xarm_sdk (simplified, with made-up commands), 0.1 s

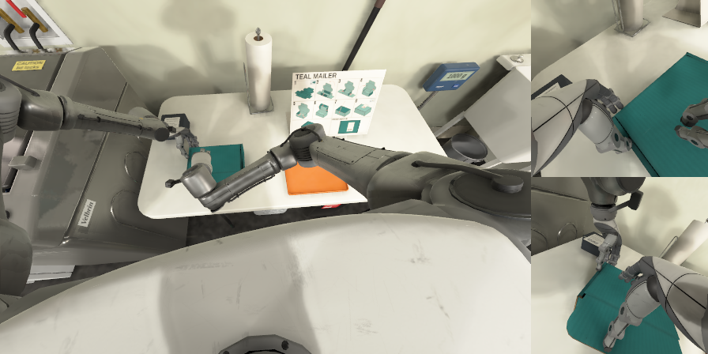R 511 166 864, 16 19 -97, 98 -13 14, 104, tips 8 -16 130, 25 110 135, 7 113 135, -11 113 132. L 650 213 824, -38 -12 -92, -87 39 31, 60, tips 12 -12 134, 25 -89 136, 7 -89 135, -11 -89 131. Base. Head -13 64. Camera 117 -13 1504, 43 -10 -90, -23 -97 0
right.set_servo_cartesian([510.6, 166.0, 864.2, 171.8, -11.8, 84.1])
right.set_gripper_position(850)
right.move_thumb(8.1, -15.5, 130.4)
right.move_index(24.8, 110.5, 135.5)
right.move_middle(6.6, 113.2, 135.1)
right.move_ring(-11.4, 113.4, 131.7)
left.set_servo_cartesian([650.4, 213.2, 824.1, 161.5, -14.5, -109.6])
left.set_gripper_position(493)
left.move_thumb(12.3, -12.4, 134.3)
left.move_index(25.0, -88.8, 135.8)
left.move_middle(6.6, -88.7, 135.2)
left.move_ring(-11.1, -88.6, 131.2)
base.move(0.0, 0.0, 0.0)
head.move(-13.0, 63.7)

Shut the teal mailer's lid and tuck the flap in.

right.set_servo_cartesian([507.5, 182.5, 845.5, 166.2, -11.6, 84.2])
right.move_thumb(8.3, -15.2, 130.6)
right.move_index(24.8, 111.6, 134.7)
right.move_middle(6.6, 113.1, 135.1)
right.move_ring(-11.3, 113.5, 131.7)
left.set_servo_cartesian([648.7, 213.6, 819.4, 161.9, -14.7, -109.5])
left.set_gripper_position(471)
left.move_thumb(12.3, -15.4, 134.3)
left.move_index(24.6, -89.0, 135.7)
left.move_middle(6.6, -89.4, 135.2)
left.move_ring(-11.1, -88.7, 131.2)
base.move(-0.1, 0.0, 0.0)
